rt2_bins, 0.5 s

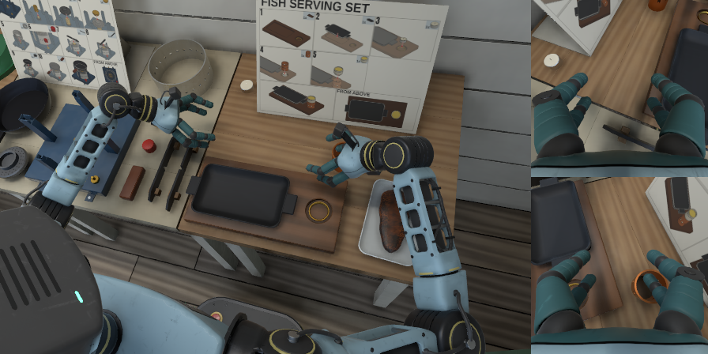R 512 -197 100, 22 69 -69, 95 -30 0, 70, tips 19 -44 131, 19 42 131, -19 43 131, -19 -42 131. L 549 116 95, 28 -69 -67, -93 -37 -1, 79, tips 19 48 131, 19 -48 131, -19 -49 131, -19 48 131. Base. Camera 102 -285 872, 39 24 -89, 27 -95 -14

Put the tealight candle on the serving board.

0 150 111 128 136 126 110 83 128 128 128 128 128 128 128 128 128 128 128 128 216 115 115 115 124 189 133 128 122 128 128 134 128 128 135 128 128 122 128 128 128 128
